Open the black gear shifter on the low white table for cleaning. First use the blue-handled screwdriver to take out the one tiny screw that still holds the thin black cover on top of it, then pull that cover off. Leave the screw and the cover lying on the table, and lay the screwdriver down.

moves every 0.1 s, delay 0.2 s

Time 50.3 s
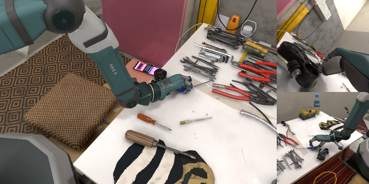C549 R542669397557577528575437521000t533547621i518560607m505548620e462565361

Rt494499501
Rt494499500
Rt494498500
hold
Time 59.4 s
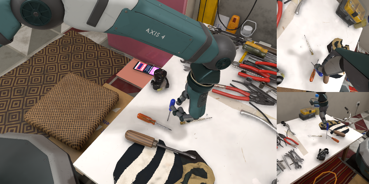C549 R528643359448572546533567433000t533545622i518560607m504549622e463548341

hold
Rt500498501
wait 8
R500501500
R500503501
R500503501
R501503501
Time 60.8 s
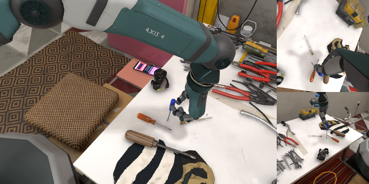C549 R528643359448572546533567434000t533543623i518560607m504549622e463548341

hold
R500501501
hold
R500498500
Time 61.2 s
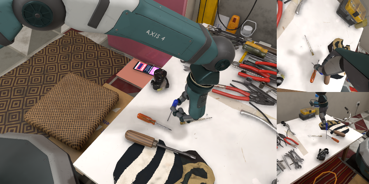C549 R528644360448572546533567433000t533543623i518560607m504549622e463549341

R500497500
R500496500
hold
hold
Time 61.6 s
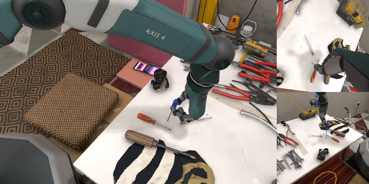C549 R528644360448572546533567433000t533543623i518560607m504549622e463548341

hold
R499500500t507500499
R498500500
R497500500500500499500t507500499
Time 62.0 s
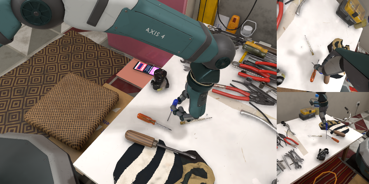C549 R528643360448572546533567433000t533543623i518560607m504549622e463548341

R497500500
R497499500
R498499500500500499500
hold
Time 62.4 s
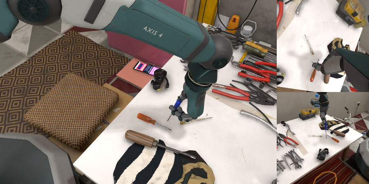C549 R527643360449572546534567434000t541543622i518560607m504549622e462546341

hold
hold
Rt501498500
hold
hold
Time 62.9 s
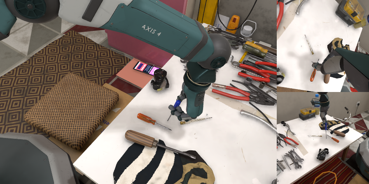C549 R527643360450573546534566434000t542543621i518560607m504549622e462545341

hold
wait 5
R499500501500499500500
R498500502
hold
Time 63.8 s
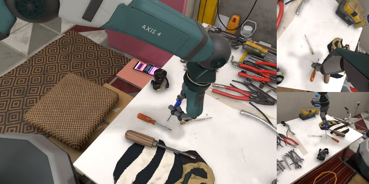C549 R527643360449573546534566434000t542541622i518560607m504549622e462545341

hold
hold
Rt491500502
hold
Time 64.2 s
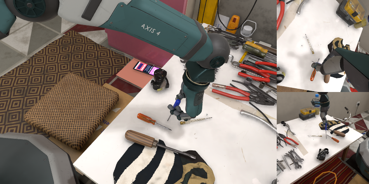C549 R526643360449573546535566434000t542541622i518560607m504549622e461545341

Rt491501501
Rt492501500
Rt491501500
Rt491501500
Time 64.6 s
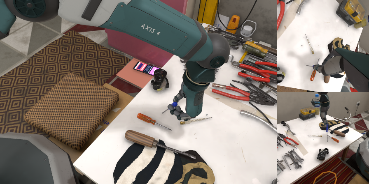C549 R526643360449573546535566434000t533541623i518560607m504549622e461545341

Rt491501500
hold
hold
hold
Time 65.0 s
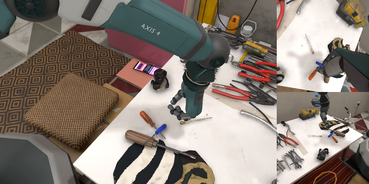C549 R526643360449573546535566434000t521543623i518560607m504549622e461545341

R500503500503486498500
R500506500506472496500
R500508500506466494500
R499509500506466494500
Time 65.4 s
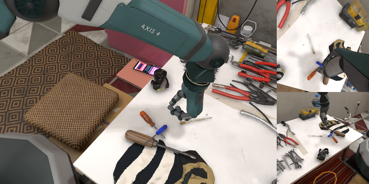C549 R526644360445572541545567441000t520543623i518560607m504549622e461545341

R498510501505465494500
R498511501504465494500
R498510501503465494500
R497511501502465494500
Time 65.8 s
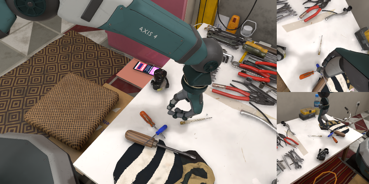C549 R525648359436575516572566477000t520543623i518560607m504549622e461545342

R496512501502465494500
R495513501501465494500
R495514501500465494500
R494516501500465494500
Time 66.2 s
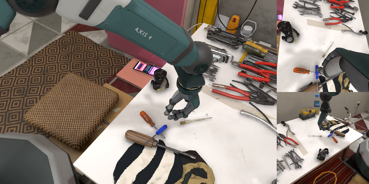C549 R524653359442580486578560518000t520543623i518560607m504549622e461544344

R493518501499465494500
R493517500499468494500
R496511500499480496500
hold
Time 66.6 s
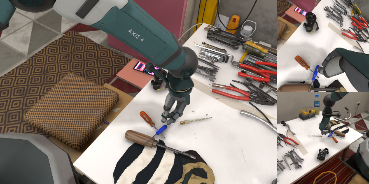C549 R522660358463584461564554555000t520543623i518560607m504549622e460543346

R500500500500498500500
R500500500
hold
Rt504505498
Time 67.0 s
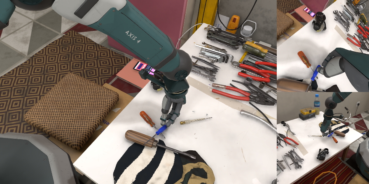C549 R522662358470585456558553562000t520543623i518560607m504549622e459543346

Rt511504498
Rt511504498
Rt510501499
Rt508501499
Rt507500499
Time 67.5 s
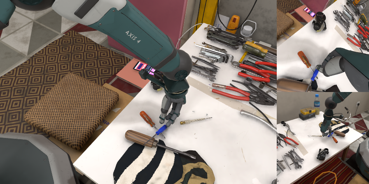C549 R522662358470585456558553562000t529546622i518560607m504549622e460543346

hold
hold
hold
hold
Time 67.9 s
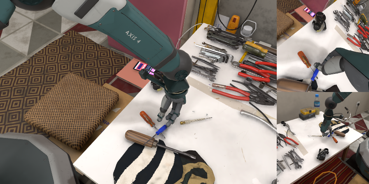C549 R522662358470585456558553562000t537547620i518560607m504549622e460543346

R501505498500501500500
R502511496
R501512496500501500500
R500510498
R500508500
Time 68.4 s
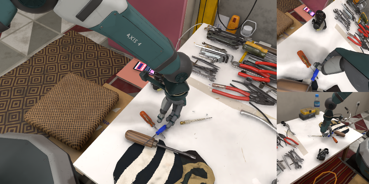C549 R522664357470585456558553562000t538547620i518560607m504549622e460545346

R500507500
R500504500
hold
hold
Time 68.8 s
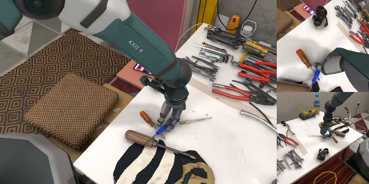C549 R522668357469585457559553561000t538547620i518560607m504549622e461547346

Rt494500501
hold
Rt494500501m500499500
Rt494500500
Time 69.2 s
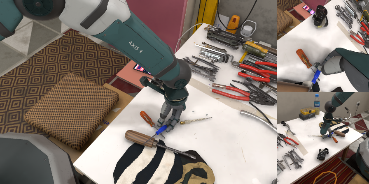C549 R522668357470585457559552561000t535547621i518560607m504548621e462547346

Rt494500500
Rt494500500
Rt494500501
Rt495501500
